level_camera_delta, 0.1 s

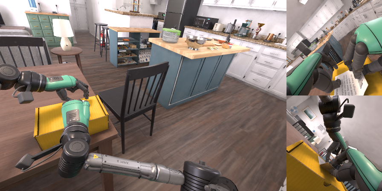R -202 340 355, -16 66 73, -36 -73 58, 0, tips 15 42 124, 24 52 126, 8 52 124, -10 43 56, -22 42 51. L -222 335 429, 29 91 29, -69 41 -59, 30, tips 15 -25 124, 24 -69 126, 6 -70 125, -9 -40 66, -21 -39 60. Base. Head -25 20. Camera 1192, 6 56 83, 99 -11 0

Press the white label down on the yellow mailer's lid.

R500500500t504522490i497488495m498488493r500499500l501499500 L501507500500500500501t500500500i500500500m500500500r500500500l500500500 B500500500
